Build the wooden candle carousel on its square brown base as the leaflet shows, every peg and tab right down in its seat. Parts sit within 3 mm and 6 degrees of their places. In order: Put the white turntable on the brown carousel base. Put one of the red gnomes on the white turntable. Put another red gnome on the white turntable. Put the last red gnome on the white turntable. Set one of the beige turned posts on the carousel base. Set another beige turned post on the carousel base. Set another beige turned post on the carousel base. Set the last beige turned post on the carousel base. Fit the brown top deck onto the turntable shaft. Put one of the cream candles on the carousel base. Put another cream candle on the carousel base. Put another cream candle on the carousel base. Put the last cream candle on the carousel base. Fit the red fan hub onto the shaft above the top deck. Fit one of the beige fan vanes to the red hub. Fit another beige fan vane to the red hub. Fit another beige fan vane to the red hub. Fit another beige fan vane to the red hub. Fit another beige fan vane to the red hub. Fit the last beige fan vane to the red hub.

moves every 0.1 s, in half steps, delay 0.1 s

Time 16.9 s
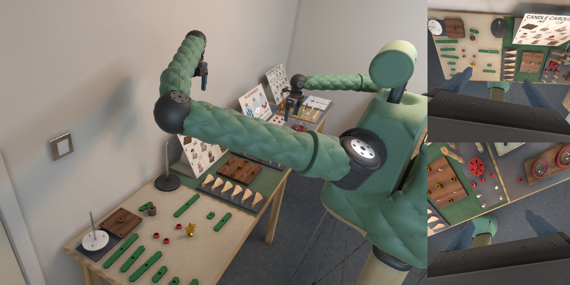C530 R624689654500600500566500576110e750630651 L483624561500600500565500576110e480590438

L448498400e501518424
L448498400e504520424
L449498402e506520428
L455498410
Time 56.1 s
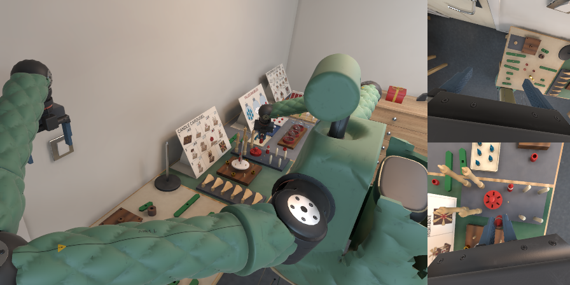C530 R583722648507594533598500478017e689621587 L390624433500600500552500586110e429598316

R430432434500532500500
R430436434499532498500
R429440432499532498500
R430446434500532500500
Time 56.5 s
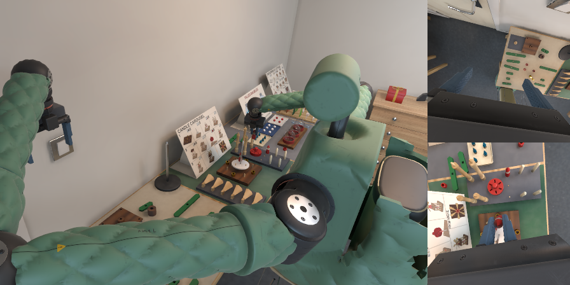C530 R569708635515594530590500456017e681624592 L390624433500600500552500586110e429598316

R437456441500530500500
R444464447500526500500
R454474454500522500500
R463486460500520500500e442512525
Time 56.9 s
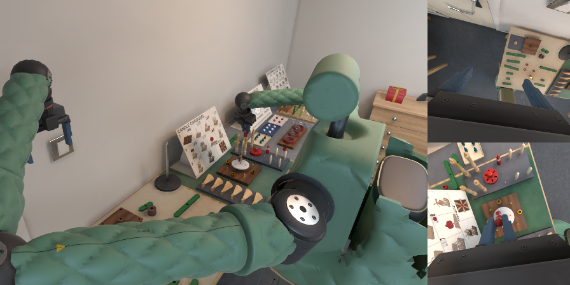C530 R555699623521594527578500438017e669628598 L390624433500600500552500586110e429598316

R468496468500516500500
R475504474500512500500
R482520481
R489534488500504500500
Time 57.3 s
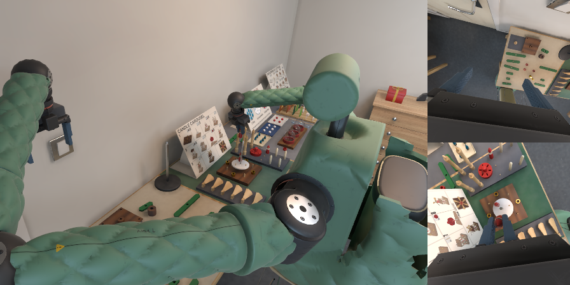C530 R548698616524594524570500429017e661630602 L390624433500600500552500586110e429598316

R495554493
R499570496
R503584498
R502590499
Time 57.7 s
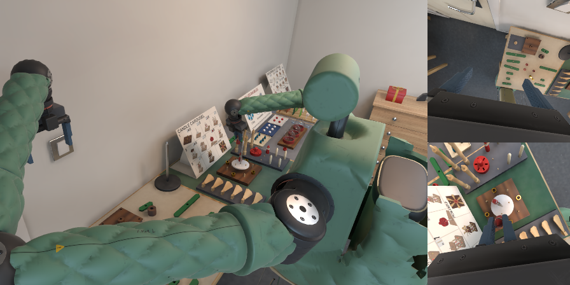C530 R547712615525594523569500427017e657634603 L390624433500600500552500586110e429598316

R501582497
R501574497
R502560496
R501546497
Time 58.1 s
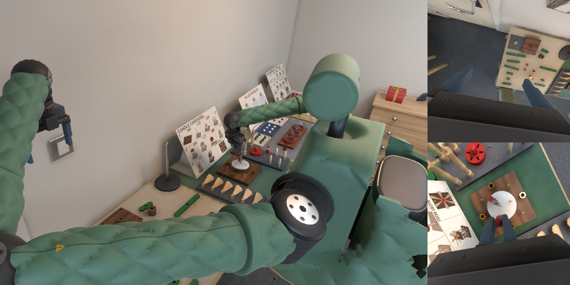C530 R547727615525594523569500427017e654638604 L390624433500600500552500586110e429598316

R501534497e477510506
R501524497
hold
R502502496
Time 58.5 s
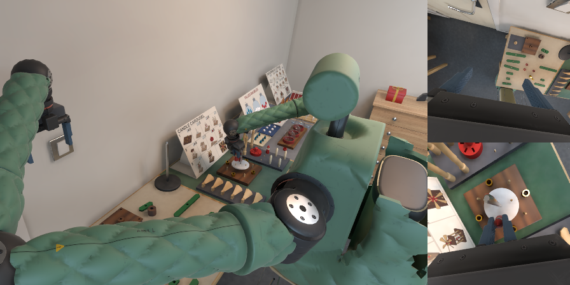C530 R547736615524594523569500427017e652639604 L390624433500600500552500586110e429598316

hold
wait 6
R500508500498500501500
R501518502497498499500
R501520502497498499500
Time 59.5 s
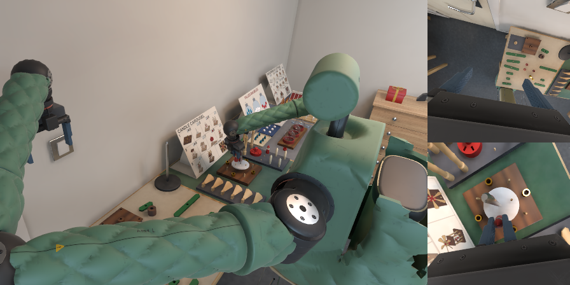C530 R547737615524594523569500427017e652640604 L390624433500600500552500586110e429598316

R500516500
R501512497
R501512497
R501512497
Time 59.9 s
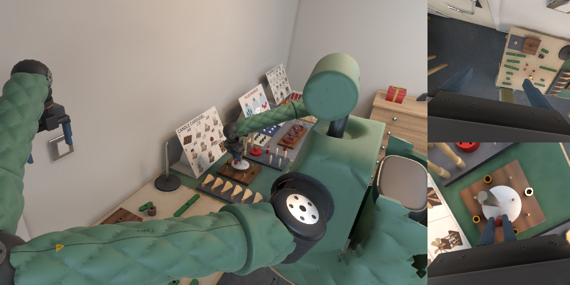C530 R547742616524595522569499428017e651641604 L390624433500600500552500586110e429598316

R501514497
R501508497
hold
hold
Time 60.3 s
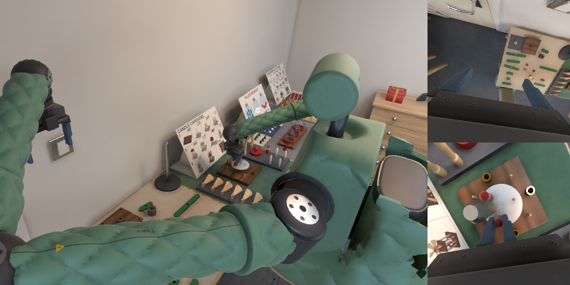C530 R547744615524594522569499428017e650642604 L390624433500600500552500586110e429598316

R502498499500500500511
hold
hold
hold
hold
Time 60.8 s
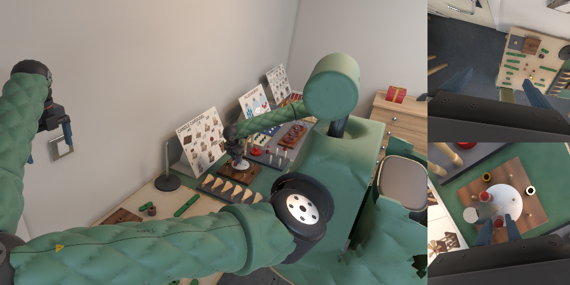C530 R547745616524594522569499428028e650642604 L390624433500600500552500586110e429598316

R501496497
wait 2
R501476497
R501456497
R501442497
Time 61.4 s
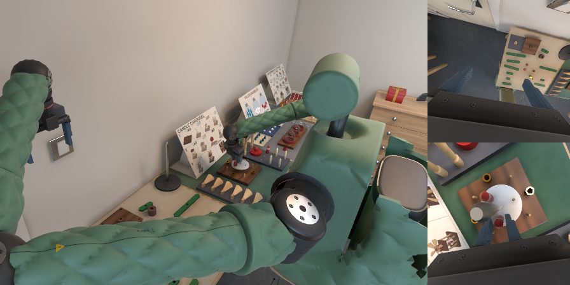C530 R547742616524595522569499428028e650642604 L390624433500600500552500586110e429598316

R502442496
R502434499
R502424499
R501412497
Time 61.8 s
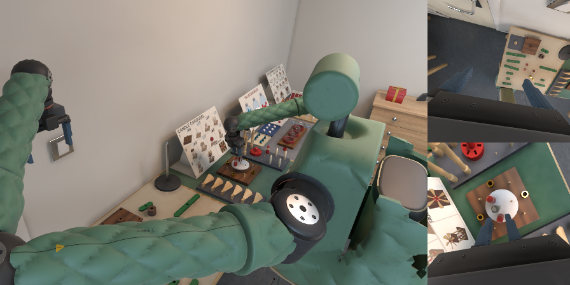C530 R547730616524595522569499428028e654638604 L390624433500600500552500586110e429598316

R502406499
R504410499
R508422504500498500506
R523448518500488500500
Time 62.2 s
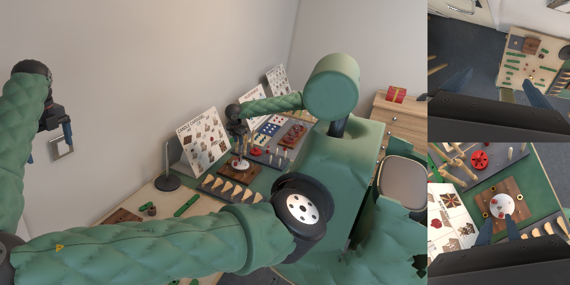C530 R547712616524595522570499428028e658634603 L390624433500600500552500586110e429598316

R537474535500478500500
R554494550502468499500
R564504560502464499500
R573512566502460499500
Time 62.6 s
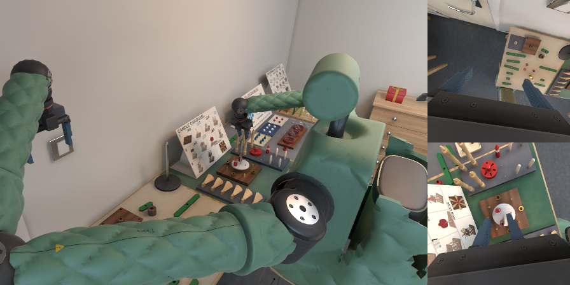C530 R555708624520594526581499441034e666630600 L390624433500600500552500586110e429598316

R571516568501460502500
R571520568501462502500
R572524569503462501500e548484474
R575526570502460499500e543488475
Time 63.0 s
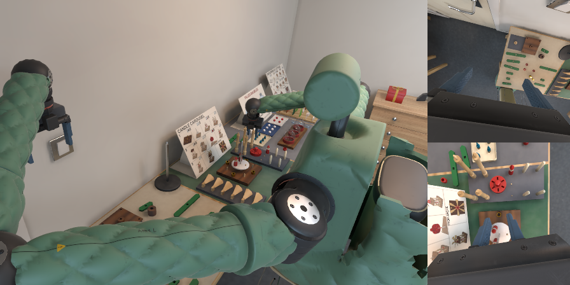C530 R570712639512594531594499466034e680624593 L391624433500600500552500586110e429598316

R576530571500460500500e542490476
R574530573501460502500
R572534569501460502500
R568536560503464501500
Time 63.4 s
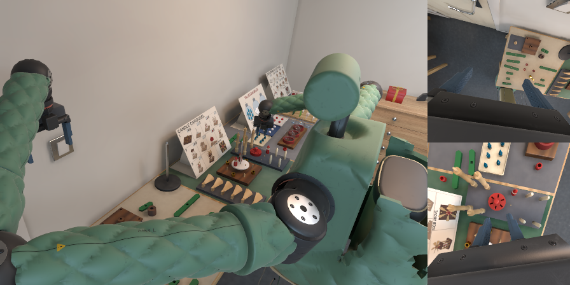C530 R585719654502594533600499494034e690621586 L390624433500600500552500586110e429598316

R560532556503466501500
R552532547501470502500
R546530541501476502500
R535530529500482500500
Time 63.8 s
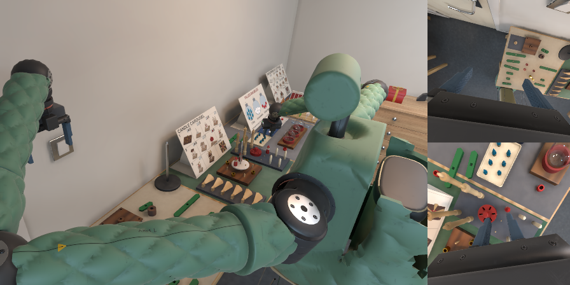C530 R597727666494594533598500518034e694618583 L390624433500600500552500586110e429598316

R525530522502488499500
R514534510
R507538503501498502500
R502532499
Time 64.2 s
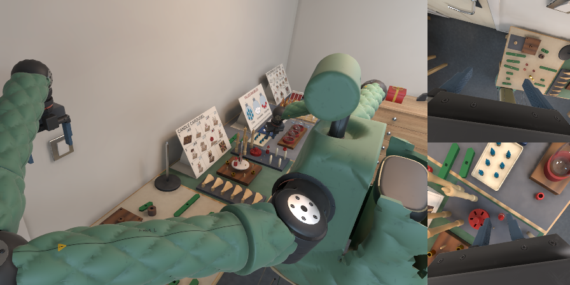C530 R602735670492594533597500525034e693618584 L390624433500600500552500586110e429598316

R502522499500500500500
R501510497
hold
hold
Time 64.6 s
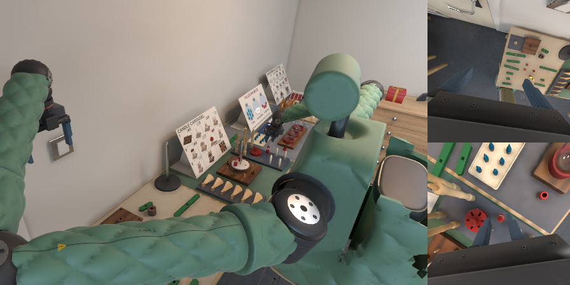C530 R602740670492594533597500525034e691620586 L390624433500600500552500586110e429598316

hold
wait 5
R502512496
R502528496
R501540497
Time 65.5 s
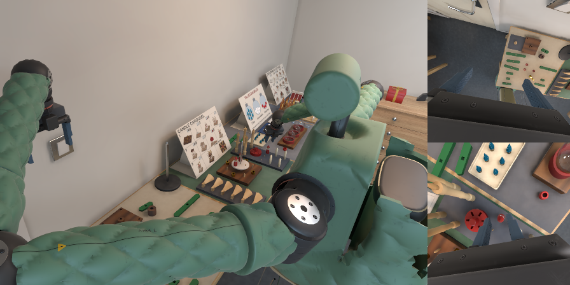C530 R602741670492594533597500525034e691620586 L390624433500600500552500586110e429598316

R502540499
R501536497
R501528497
R501522497
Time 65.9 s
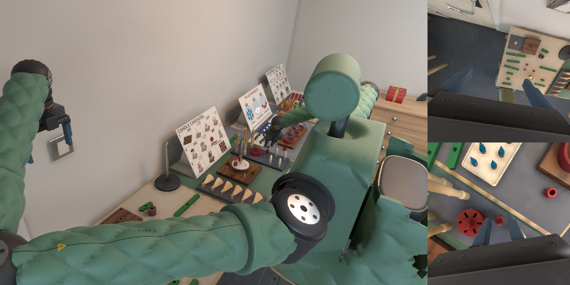C530 R602751670492594533597500525034e686623589 L390624433500600500552500586110e429598316

R503516498
R502510496
hold
hold
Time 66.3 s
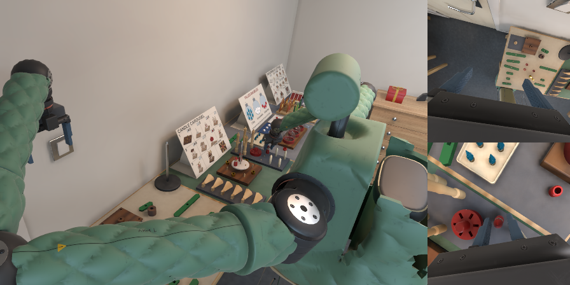C530 R602754670492594533597500525034e685624590 L390624433500600500552500586110e429598316

R499496498500500500466
hold
hold
hold
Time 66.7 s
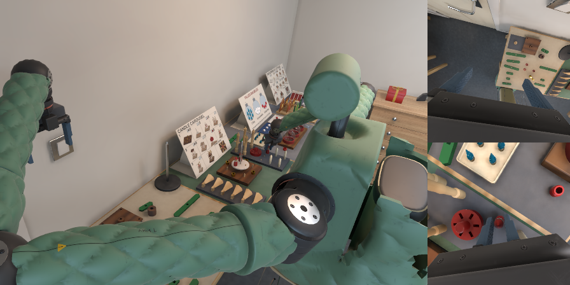C530 R602754670492594533597500525017e685624590 L390624433500600500552500586110e429598316

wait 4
R501488497
R501480497
R501472497
R502468496
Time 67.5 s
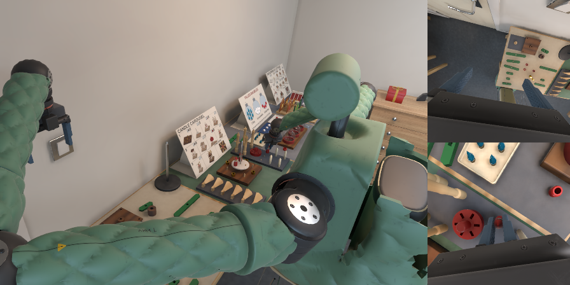C530 R602753670492594533597500525017e686623589 L390624433500600500552500586110e429598316

R503452498e513498494
R499436496e516494489
R484422477500496500500e521492485
R469418456500494500500
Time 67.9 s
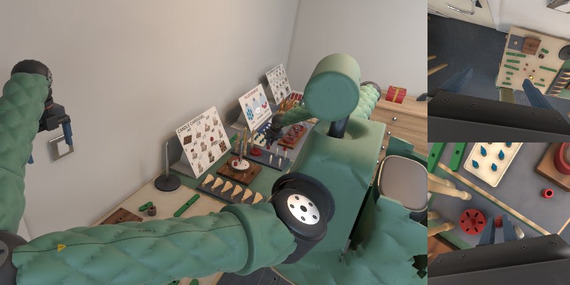C530 R602742669492594533597500525017e692620585 L390624433500600500552500586110e429598316

R452418438498492501500
R446420428498490501500
R442426423498490501500
R440430420500490500500
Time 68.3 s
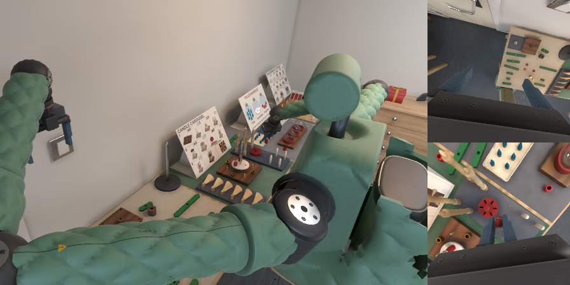C530 R593728658490594532595500530017e696617582 L390624433500600500552500586110e429598316

R441434419500490500500e498506501
R439436416498488501500e493510505
R438438417497490499500e490510510
R440444420497490499500
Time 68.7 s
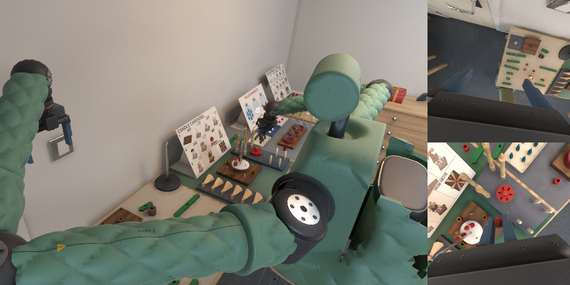C530 R581714642487594531593501537017e698617580 L390624433500600500552500586110e429598316

R442450423500490500500
R449458430500490500500
R457466437498492501500
R462474446498494501500
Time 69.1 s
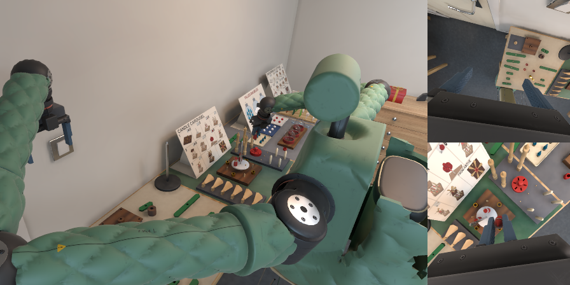C530 R569704626485594530590500544017e696617582 L390624433500600500552500586110e429598316

R469482456500494500500
R475490464500494500500
R482504474
R489520484
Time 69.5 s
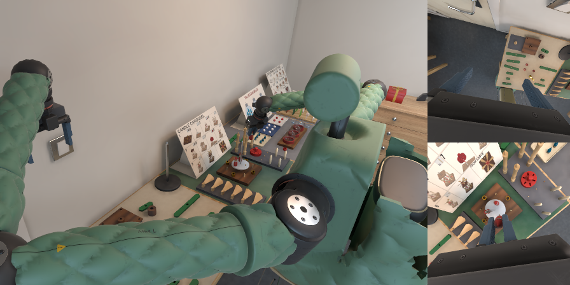C530 R562701617484595528588501548017e693618584 L390624433500600500552500586110e429598316

R496540491
R499556496
R501576497
R501586497
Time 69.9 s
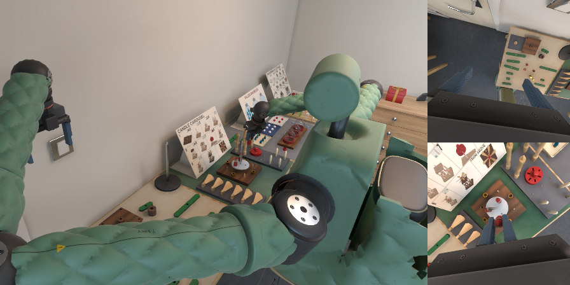C530 R560709615484595528588501548017e690620587 L390624433500600500552500586110e429598316

R502586496
R502576496
R501562497
R501552497
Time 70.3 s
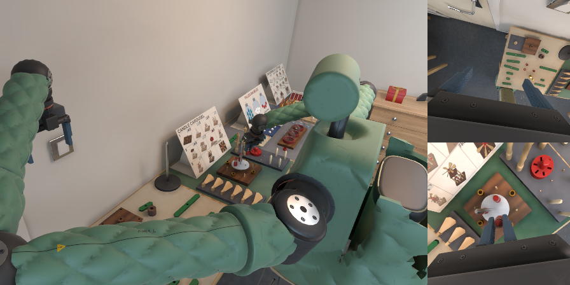C530 R560727616484595528588501548017e685623590 L390624433500600500552500586110e429598316

R501534497
R502522496
R501510497
R501502497
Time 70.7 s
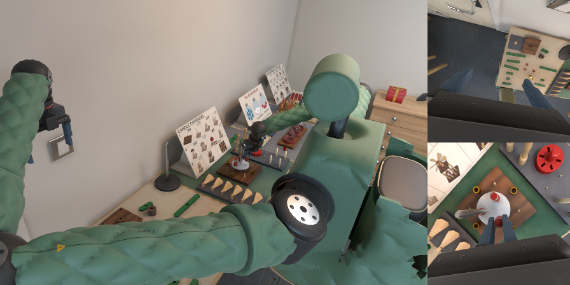C530 R560736615484595528588501548017e682625592 L390624433500600500552500586110e429598316

hold
hold
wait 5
R501500497502502496500
R499504496505504494500
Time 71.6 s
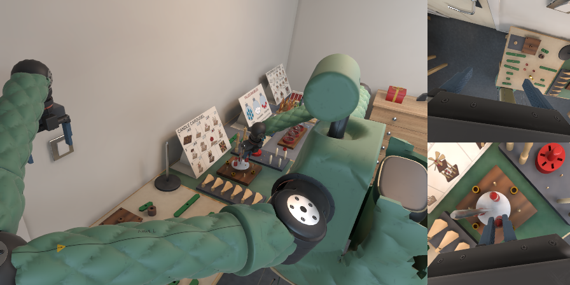C530 R560736615484595528588501548017e681625592 L390624433500600500552500586110e429598316

R497512495
R499516496502502496500
R501516497
R501514497
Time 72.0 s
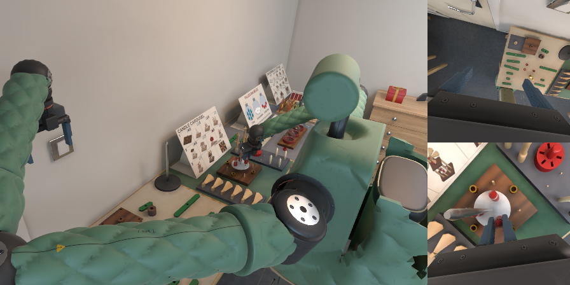C530 R560740615488595530589497546017e679627594 L390624433500600500552500586110e429598316

R501512497
R501510497
R501510497
R502510496
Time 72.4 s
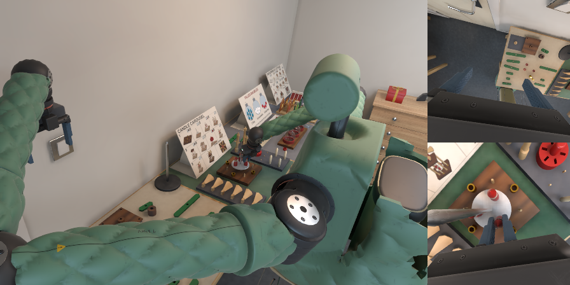C530 R560743615488594530589497546017e677629594 L390624433500600500552500586110e429598316

R502506496
hold
hold
R502498499500500500511
hold
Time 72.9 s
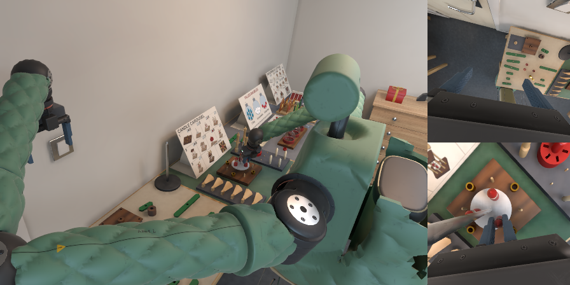C530 R560744615488594530589497546017e677629595 L390624433500600500552500586110e429598316

hold
hold
hold
hold
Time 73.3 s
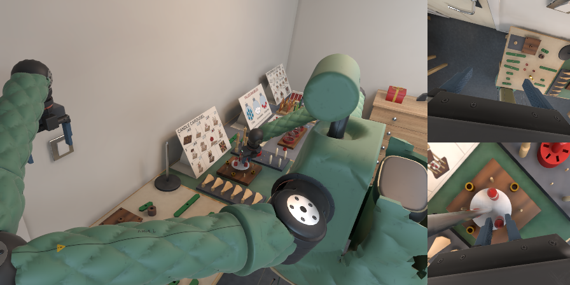C530 R560745615488595530589497546028e677629595 L390624433500600500552500586110e429598316

R501476497
R501456497
R501442497
R501440497
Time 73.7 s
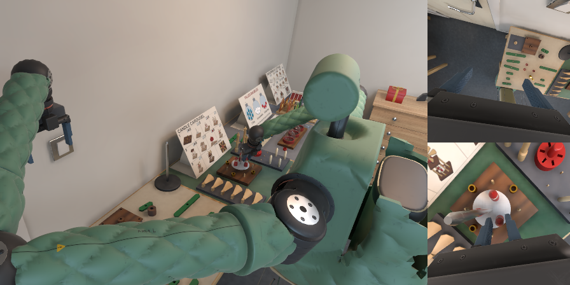C530 R560739615488595530589497546028e678628594 L390624433500600500552500586110e429598316

R499430498
R501424497
R501416497e519492489 Le494502512
R501414497
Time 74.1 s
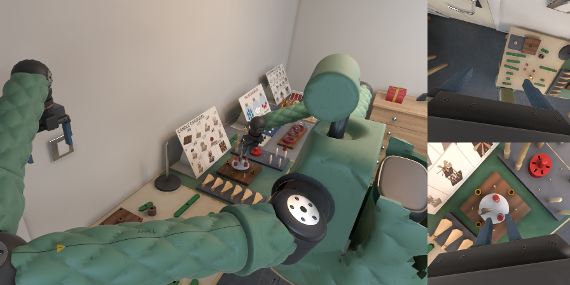C530 R560725615488594530589497546028e682624591 L390624433500600500552500586110e429598316

R500414500
R502428499
R502450503
R502460513497504499508
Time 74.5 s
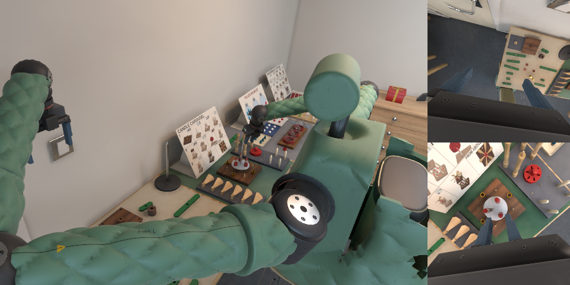C530 R560710615488594530589497546028e687622588 L390624433500600500552500586110e429598316

R503472525494510499500
R505482535491514497500
R508490558488520496500
R509496576484524494500
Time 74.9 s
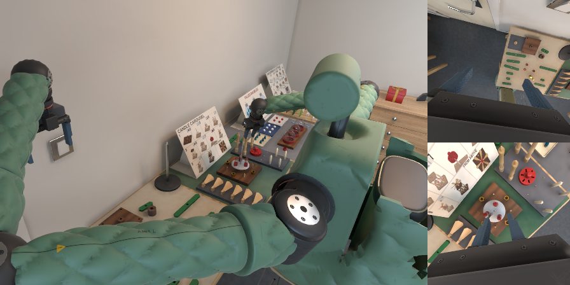C530 R561706621491596526592498540036e687621588 L390624433500600500552500586110e429598316

R510504592482530495500
R509510598481532496500
R509514598481530496500
R509516586482526498500
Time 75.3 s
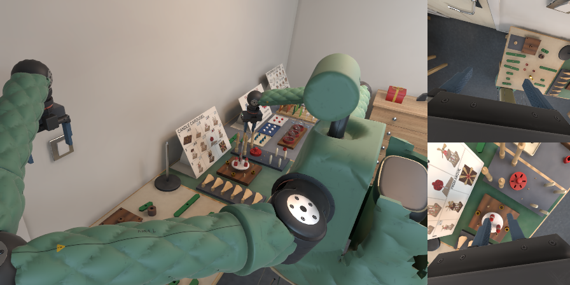C530 R563708644499599512599499517036e679625593 L390624433500600500552500586110e429598316

R508516575486524500500
R507514563488522501500
R505514550491516501500
R503516537493512500500
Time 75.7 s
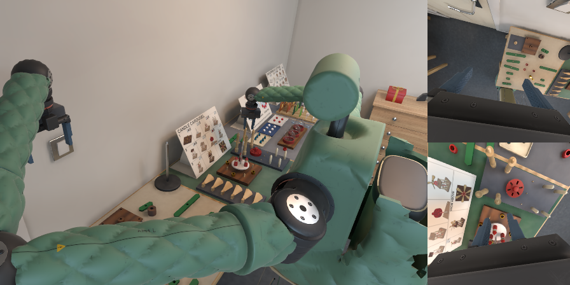C530 R564712657500600503600500503036e674627596 L390624433500600500552500586110e429598316

R502524520
R500532507
R500530500
R503520498
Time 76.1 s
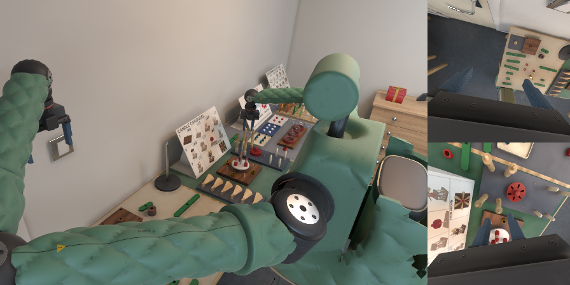C530 R564718661500600500600500499036e670629598 L390624433500600500552500586110e429598315

R502508496
hold
R501498497
hold
